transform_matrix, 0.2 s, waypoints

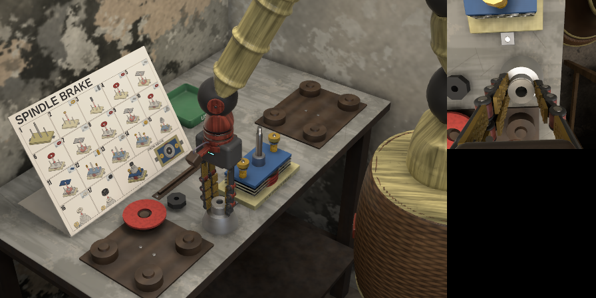R 505 64 67, -1 0 -100, -91 41 0, 38. Base. Camera 223 1225 1072, 19 -79 -58, -97 -22 -1
matrix: -0.412 -0.911 -0.005 0.505 -0.911 0.412 -0.001 0.064 0.003 0.004 -1.000 0.067; gripper: 0.038
base: 0.000 0.000 0.000

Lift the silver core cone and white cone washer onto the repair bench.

matrix: -0.410 -0.912 -0.003 0.505 -0.912 0.410 -0.001 0.063 0.002 0.003 -1.000 0.062; gripper: 0.029
